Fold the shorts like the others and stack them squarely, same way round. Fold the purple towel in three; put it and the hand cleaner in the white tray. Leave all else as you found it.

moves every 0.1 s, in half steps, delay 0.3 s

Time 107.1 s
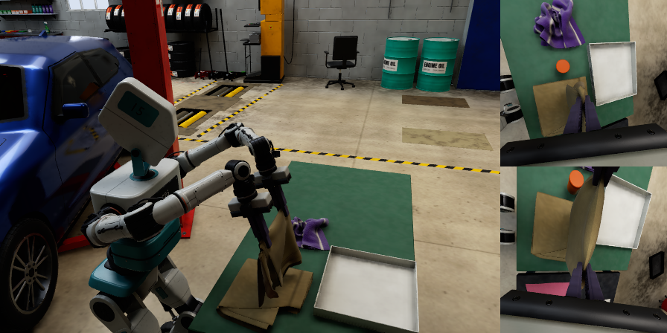C525 R509685498531594489589467468008e427636464 L526685542532594489589466469008e482636620

R548522483496500493500 L548522483498500492500e503512482
R544526483495500491500 L544522483496500493500e505516485
R537528485497500490500 L538528486495500491500
R531534489498500492500 L531534489497500490500
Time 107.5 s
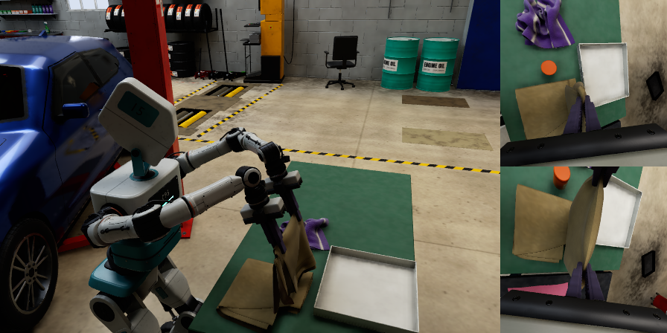C525 R518687494536592488587462469008e431640466 L536687539536592488587462470008e483639615

R524540490498500492500 L523540491498500492500
R517544493497500490500 L518542494498500492500
R508542498497500490500 L508544498498500492500
R487538505498500492500e485504479 L489538504496500493500
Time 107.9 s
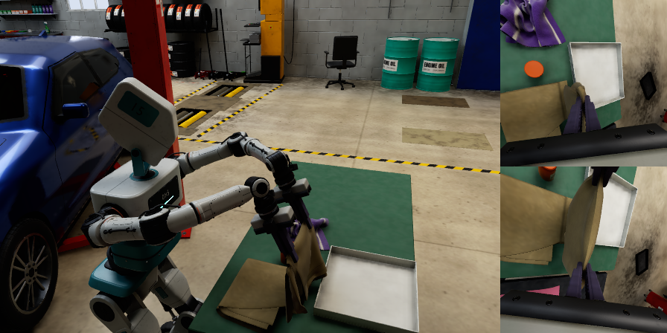C525 R529695491541590485585456470008e434644467 L546695535542590486585456470008e485643612

R469532511499500494500 L469532511496498493500
R458526516497498495500 L458528516497500495500e500494539
R455522515497498495500 L456524517498500497500e499492533
R458520516500500496500 L457522518498500497500e499494531
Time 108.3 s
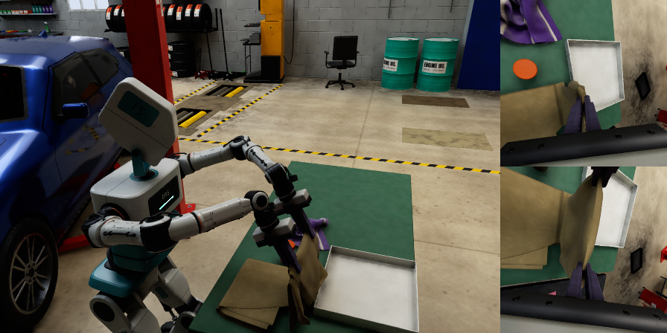C525 R530705490546587484582451470008e433647464 L547704535547587484582451471008e487647615

R458520516500500496500 L457520518500500496500
R458522516497500495500 L458522516500500496500
R459524513497500495500 L460524515499498494500
R462526514497500495500 L463526515499498494500
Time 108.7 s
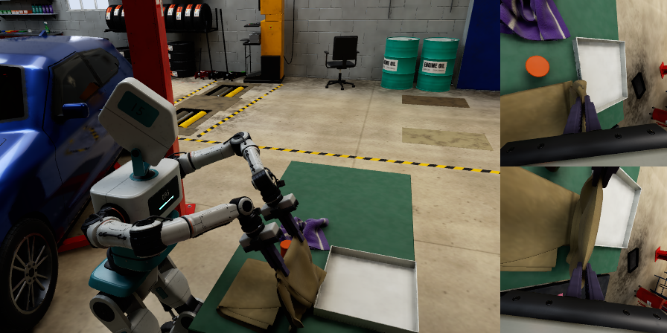C525 R520710494550585483580447472008e428646458 L538710538550585482580447472008e487646623

R462528514497500495500 L463526515497500495500
R462528514497500495500 L463528515497500495500
R463530513498500492500 L464530514498500492500
R464530514498500492500 L464532514498500492500
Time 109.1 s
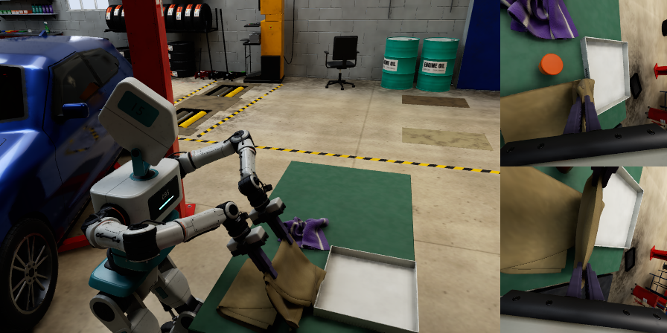C525 R511715497554582481577443473008e425647455 L529715541554582482577443473008e487646628

R466532513496500493500 L466532513498500492500e501506502
R465532511496500493500e503506501 L466530513498500492500
R465532511498500492500e505510501 L466532513498500492500
R468532512498500492500 L468534512498498492500
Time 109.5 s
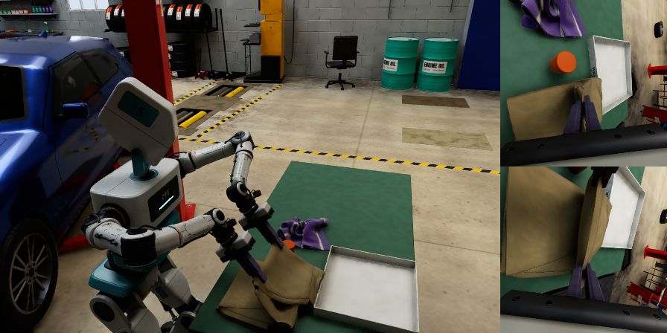C525 R503722500559579480574438474008e424649453 L520722544558578479574438474008e487649630

R468536512496500493500 L468536512498500492500
R468534512495500491500 L469534514497500490500
R469534511497500490500 L470534513497500490500
R470536508497500490500 L471536510497500490500
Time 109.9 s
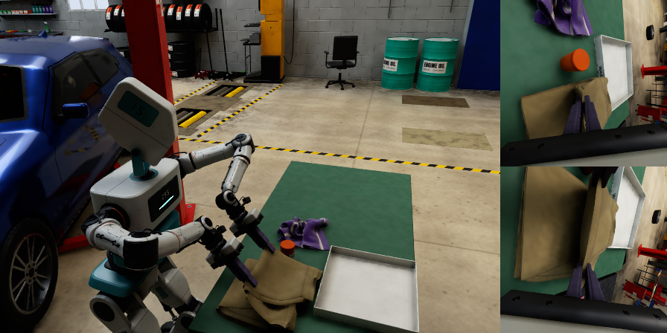C525 R495729502563574478570433475008e425652453 L513729547563574478570433476008e488651629

R470536508497500490500 L471536510497500490500
R476530510498500492500 L474532511498500492500
R479524508496502493500 L479524508499500494500
R484516505497502495500 L486516504499500494500
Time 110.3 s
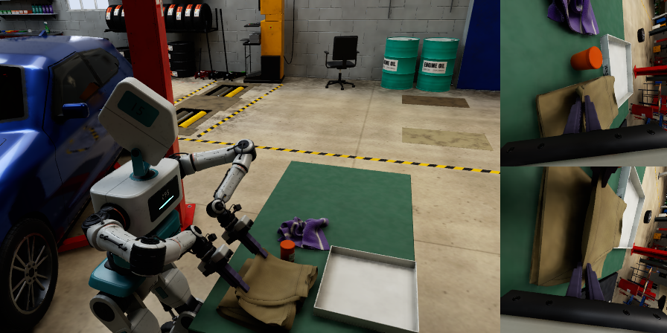C525 R489737505568569476565428477008e429659454 L506737549568569476565428477008e490658626

R490510503498500497500 L492510502
L495506503
R498502501
hold
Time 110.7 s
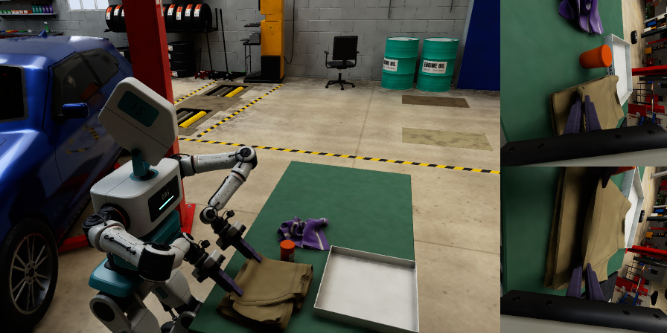C525 R484743507572565475561424478008e432665457 L501743551572565475561424478008e491664622

hold
hold
R494500501501500502500 L497500502
R489500504 L490500503501498502500
R482500506502500503500e503496505 L481500507502498503500e501494497
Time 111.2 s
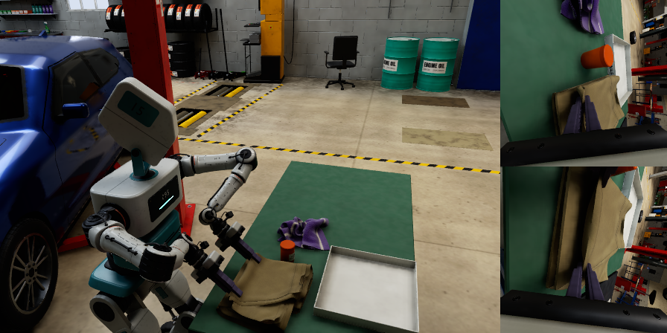C525 R483743507572564474561423479008e433666457 L501743551572564475561424478008e491664622

R476500507501500506500 L477500509500500504500e500494500
R477500509 L480500510500500504500e499492498
R482500506502500503500 L483500507502500503500e501498502
R488500503 L487500505502500503500e499500498
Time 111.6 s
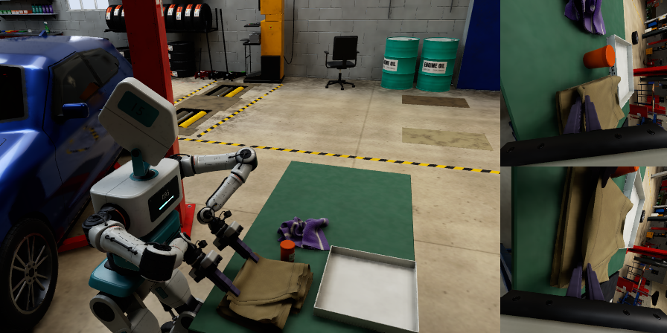C525 R481743508571566475562425478008e433665457 L498743552571566476562425478008e491664621

R492500502 L490500503
hold
hold
hold
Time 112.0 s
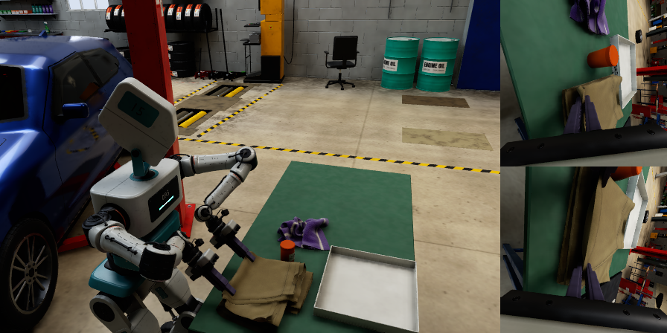C525 R477743509569568476564427477008e433665457 L495743554569568476564427478008e491663621

R497498499500500500508 L498498501500500500510
R496494500500500500516 L498496501500500500517
R497492502 L498494501
R498492501 L498492501
R497496502501500502500 L496494500501500502500
R492498502500500504500 L492498502502500503500
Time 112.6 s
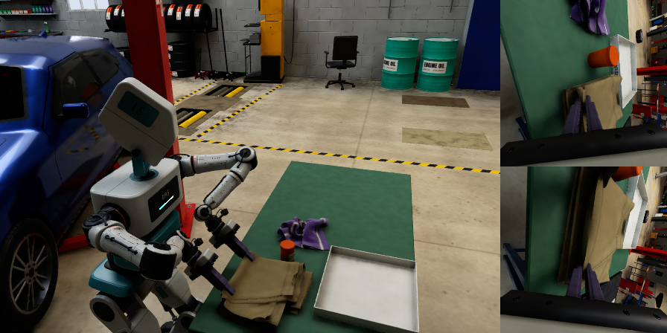C525 R476743509569568476564427477015e433665457 L494743554569568476564427477021e491663621

R483500507502500508500 L482500506502500508500
R474500511504498511500 L474498511504500511500
R469498511506500515500 L468498512505500513500
R466498513506500518500 L465498511505500516500
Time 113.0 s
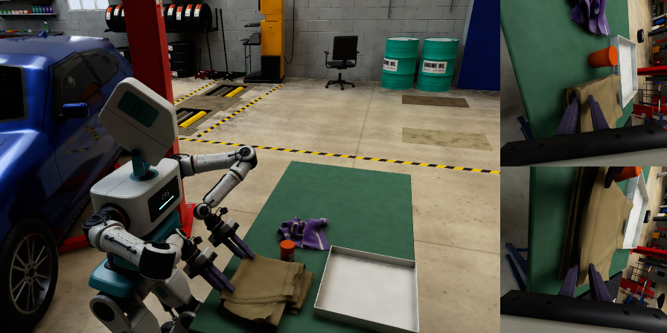C525 R475742509568569476565428477024e433664457 L493742554568569477566428477025e490662622

R464496514507500519500 L466496513507500519500
R466492513508500521500 L466494513508500521500
R469484511509500523500 L469484511509500523500
R475472508508500525500e477462488 L476472510510500524500
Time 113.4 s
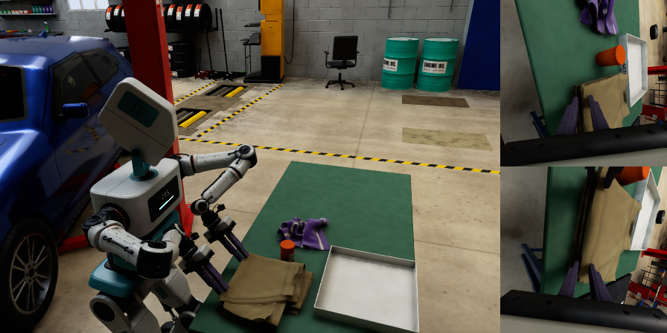C525 R469742512560577479573436474024e431662456 L486742556561577479572436475025e490661623

R484456505508500525500 L485456506511500526500
R494444501510500524500 L495444503511500526500
R503440498510500524500 L503440498509500523500e486462527
R510442497508500521500 L510442497508500521500
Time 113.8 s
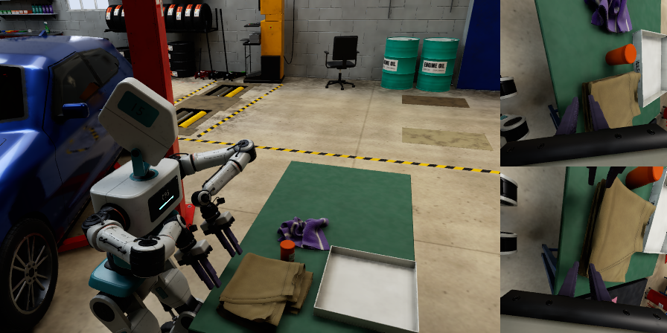C525 R462738514546588484583452471024e427657453 L479738559546587484582451471025e489656628

R516452495506500518500 L515452494506500518500
R518466494505500513500 L517464493504500514500
R511482496504500507500 L511480496502500508500
R503494498
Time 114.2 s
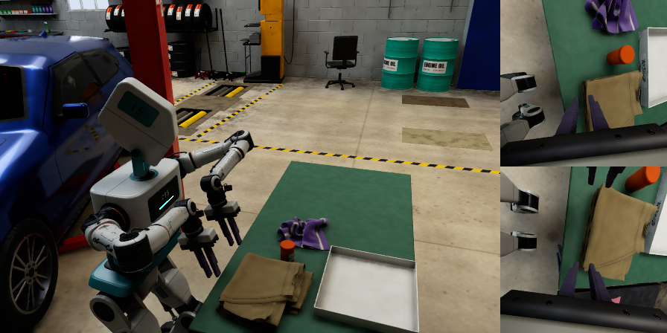C525 R462725514529595490590469469024e420650450 L479725559529595490590469468025e486648635

hold
hold
hold
hold
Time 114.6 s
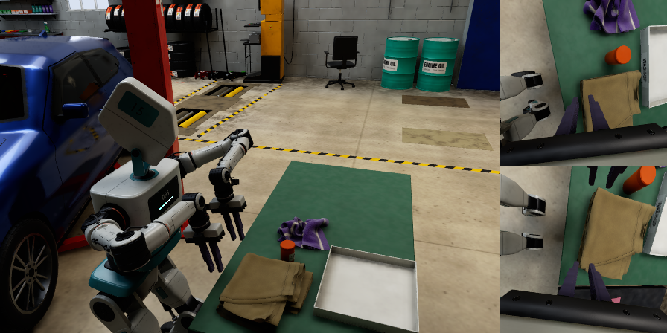C525 R464720513523597493592476468024e419649449 L482720558523597492591476468025e486647636

L513502490501500502497
L528504476502500503491
L543508463502500503500
L556512453502500503489
L563516449501500506500e507514454
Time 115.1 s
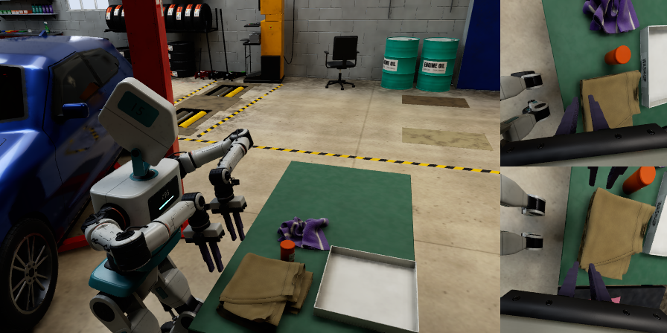C525 R464720513523597493592476468024e420649449 L483720557522597492592476467025e486648635

L566520447501500506491e506516452
L566524447501500506500e506522443
L564528448500500504500
L565530450499500503500
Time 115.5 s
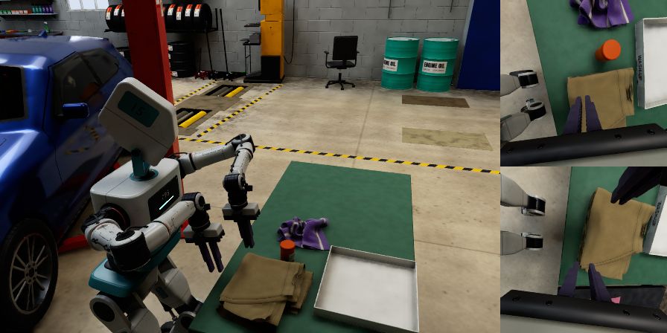C525 R464720513523597493592476468024e420649449 L495723548518598494593481467009e488651626

L565534450
L564540451500500500500
L562546456
L555544467
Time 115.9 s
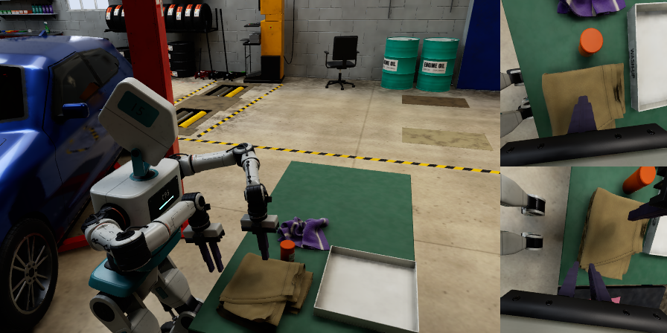C525 R464720513523597492592476468024e420649449 L507728538513599496593486467000e489657614

L544538476
L530526484498500497500
L521518492
L519514493
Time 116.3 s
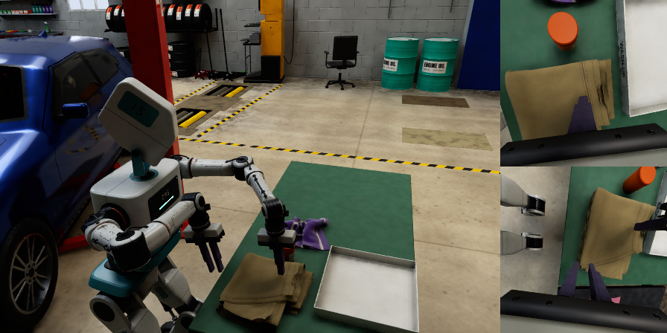C525 R464720513523597492592476468024e420649449 L521737528512599496594488467000e488665600

L520512490
L518510492
L518512494
L518514494
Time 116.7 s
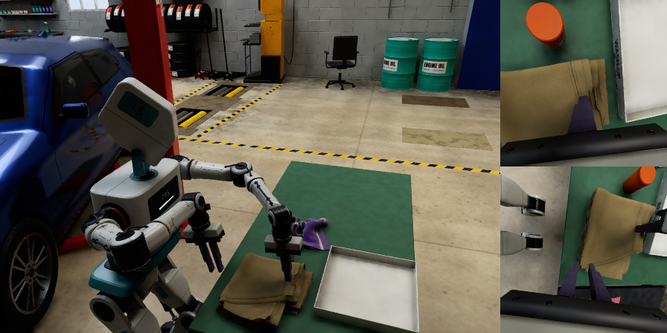C525 R464720513523597493592476468024e420649449 L528743525513599496593487467000e486669595

L516514495
L514514496
L512516497
L509514499
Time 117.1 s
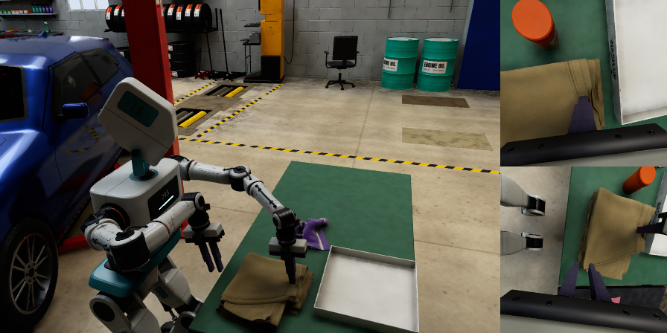C525 R464720513523597493592476468024e420649449 L532745524513599496593487467000e485671591

hold
L504514500
hold
hold
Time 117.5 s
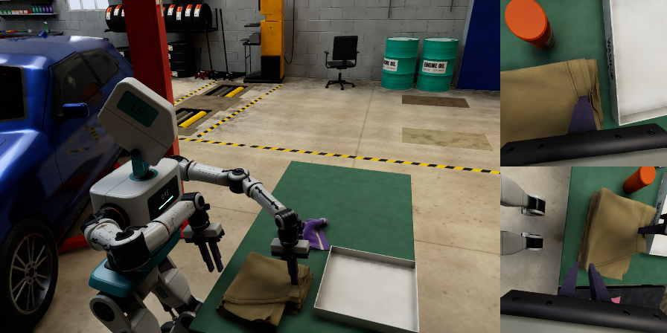C525 R464720513523597493592475468024e420649449 L533745523513599496593487467000e484672589

L503506501
L503498501
L503490501e500486504
L502486499
L506488494
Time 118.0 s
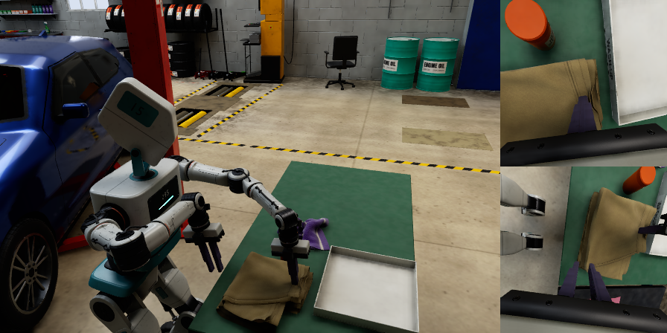C525 R464720513523597493592476468024e420649449 L534745523513599496593487467000e484672589

L511494491
L516500488
L517504490
L517508493
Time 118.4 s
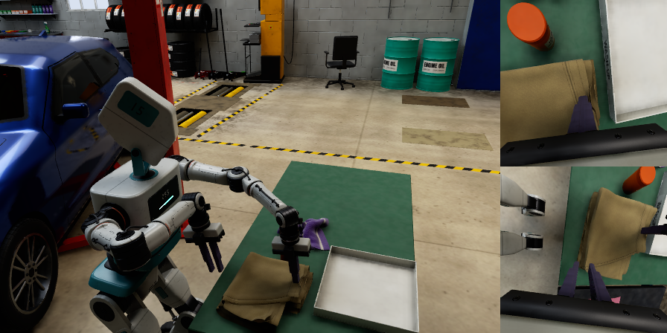C525 R464720513523597493592476468024e420649449 L535742523513599496593486467000e483670588

L514512496
L508514498
L505512497
L503508498
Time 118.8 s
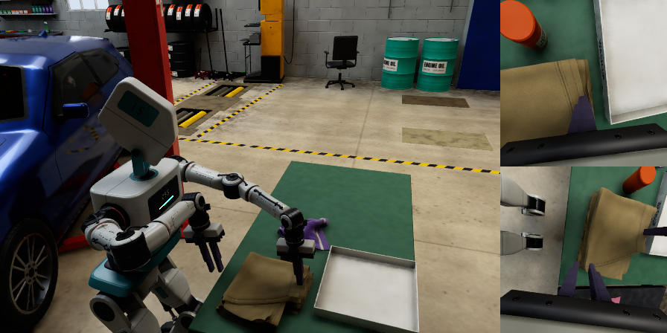C525 R464720513523597493592476468024e420648449 L538743521513599495593487467000e478673579

L502506499
hold
hold
L502494499
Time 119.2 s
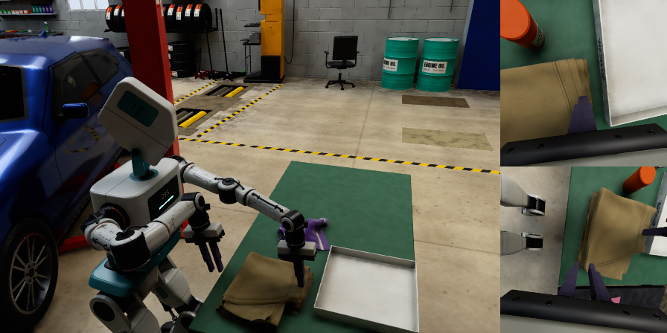C525 R464720513523597493592476468024e420648449 L539745521513599495593486467000e475675574

L502480499
L499460505
L494444513
L489438528
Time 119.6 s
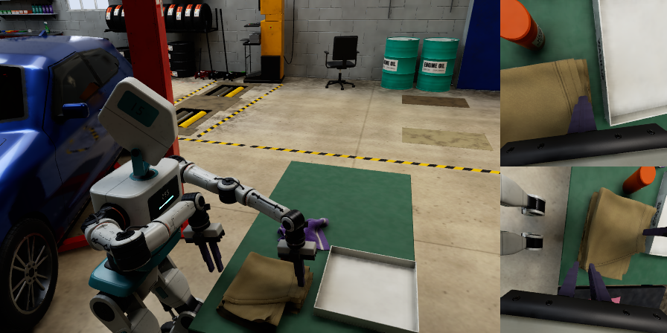C525 R464720513523597493592476468024e420649449 L539744520513599496593486467000e474674574

L481438542e543450588
L476438558e537444597
L471442573e529450604
L468448584
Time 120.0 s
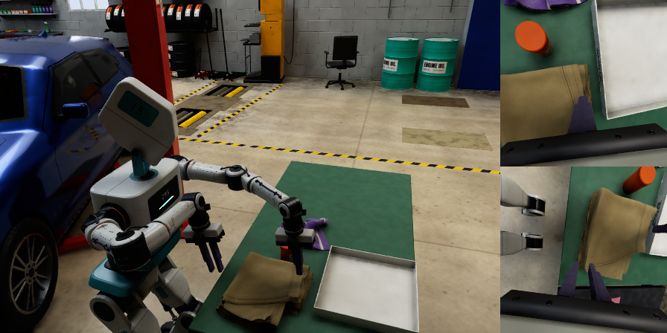C525 R464720513523597493592476468024e420649449 L537732525514599496593485467000e482667585

L466454588
L470464583
L476474573
L482484552
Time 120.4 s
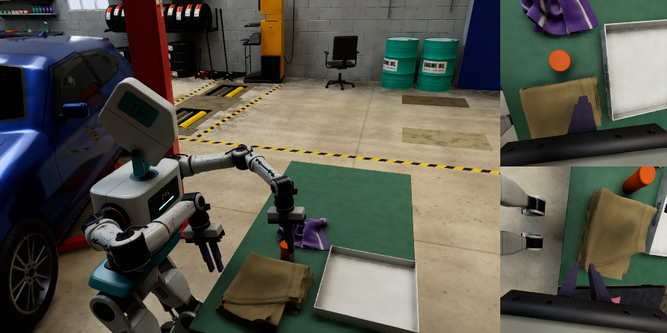C525 R464720513523597493592476468024e419649449 L531719541514599495593485467000e488656609

L488492535
L494498517
L499500505
hold
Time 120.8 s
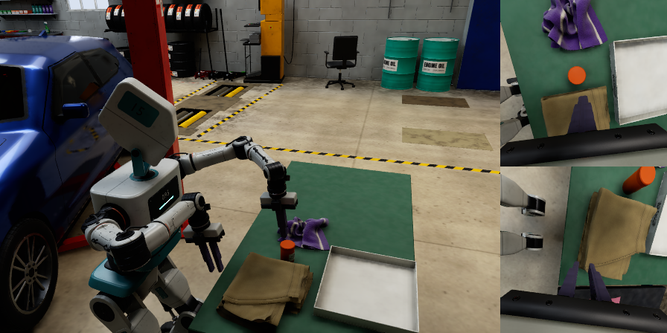C525 R464720513523597493592476468024e419649449 L525714555514599495593485467000e488653627

hold
L500500500 B500500501
B500500506
B500500512
B501500519
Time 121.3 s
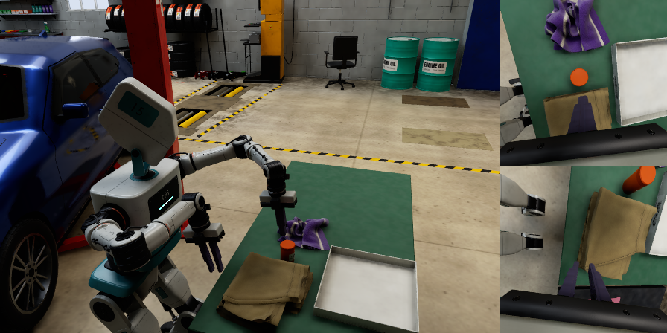C525 R464720513523597493592476468024e420649449 L525714556513599495593486467000e488652629

B501500526
L501500502 B501500533
R501500502 L499500503 B501500540
B501500545
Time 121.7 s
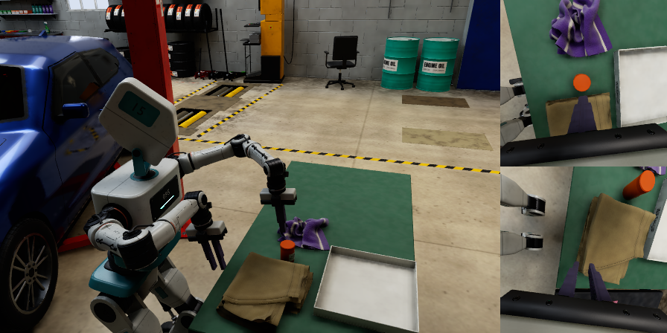C525 R466720516524597493593476471024e424649451 L525714561513599496594486470000e486652632

B501500551
B501500556
B501500561
B501500565
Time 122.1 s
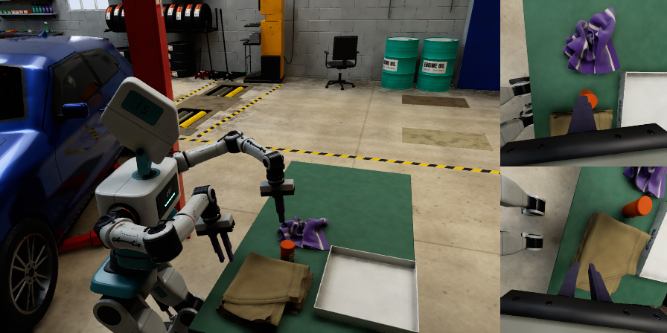C525 R474720529524597497596476484024e438649457 L526714581514599498598486484000e478653645

L499500503 B502500569
B502500573
R501500502 B502500576
L500500500500498500500 B502500578
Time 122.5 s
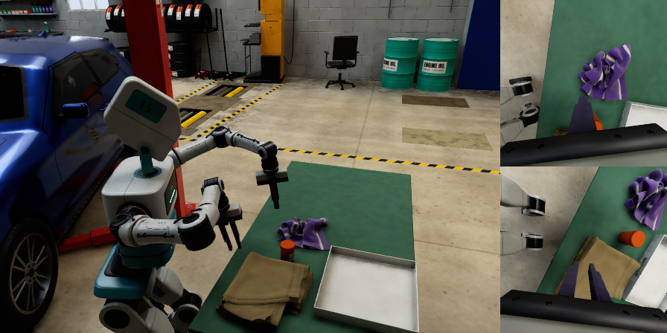C525 R480720547524597501597476503024e459649469 L521714609514599501599486503000e463653661

B502501579
B502501581
B502500582
B501500582
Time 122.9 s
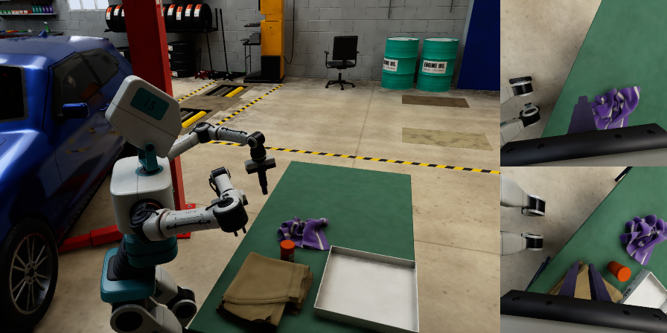C525 R484720571523597507593476526024e481649490 L508714641513599504595486527000e440653678

B501500581
B502500579
B502500578
B502500576
